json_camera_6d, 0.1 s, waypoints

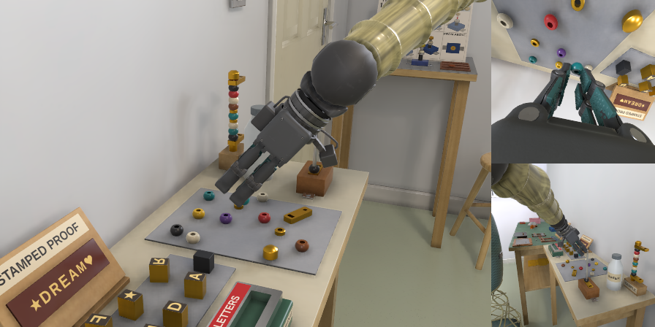R -12 32 782, -62 66 43, -28 32 -90, 20. Camera 399, 2 -93 -36
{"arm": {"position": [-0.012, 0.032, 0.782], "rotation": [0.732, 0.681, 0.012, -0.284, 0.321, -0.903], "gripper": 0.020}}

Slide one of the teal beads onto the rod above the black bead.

{"arm": {"position": [0.013, -0.009, 0.798], "rotation": [0.727, 0.686, 0.026, -0.282, 0.333, -0.900], "gripper": 0.012}}
